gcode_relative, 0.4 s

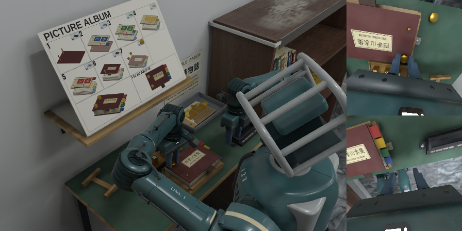R 277 -243 112, -1 0 -100, -17 -99 0, 46. L 413 -48 77, 1 0 -100, 25 97 0, 21. Base. Camera -76 708 970, 43 -67 -61, -84 -54 0

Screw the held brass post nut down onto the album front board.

T2 G91 G1 X0.1 Y-0.6 Z-0.2 A0.0 B0.3 C-47.4 S0.0
